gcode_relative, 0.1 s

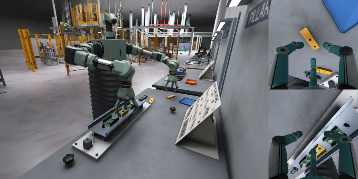R 542 -351 135, 0 0 -100, -96 -28 0, 69, tips 0 -42 147, 37 21 147, -37 21 146. L 522 305 79, 0 -1 -100, 96 -27 0, 60, tips 0 38 146, 33 -19 146, -33 -19 146. Base. Camera 980 -823 492, -59 73 -33, 78 63 1

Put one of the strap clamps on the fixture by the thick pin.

T1 G91 G1 X0.0 Y0.0 Z0.0 A0.0 B0.0 C0.0 S68.8
T2 G91 G1 X-1.0 Y2.1 Z-4.3 A0.1 B0.2 C0.3 S59.7
